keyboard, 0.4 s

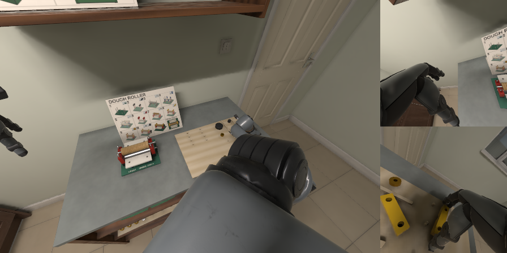R 394 685 537, -1 100 4, 97 0 23, 96, tips 17 -9 123, 29 103 124, 6 103 125, -13 40 67. L -476 280 210, 0 100 0, 80 0 -61, 96, tips 17 13 122, 29 -106 123, 6 -107 125, -18 -107 121. Base. Head -53 47. Camera 711, 0 73 68, 100 0 0

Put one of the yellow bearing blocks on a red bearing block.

R> x25 thumb -1 14 0 index -1 -14 0 middle 0 -12 -1
